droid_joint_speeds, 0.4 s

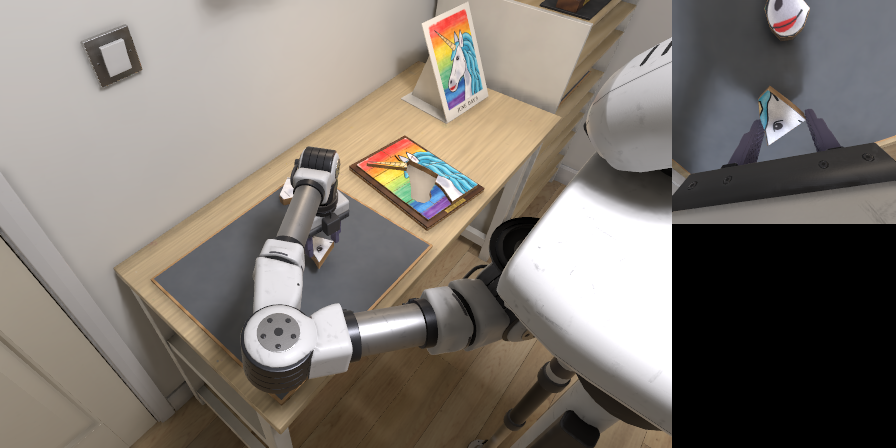R joints -64 96 87 124 84 89 -49, 637 12 74, 0 0 -100, -20 -98 0, 58. Torso joints 533. Base. Camera 188 458 842, 45 -49 -74, -74 -67 0

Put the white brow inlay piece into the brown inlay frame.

[0.60, 0.05, 0.01, -0.09, -0.03, -0.02, -0.27, 0.57, -0.005, 0.000, 0.000, 0.000]
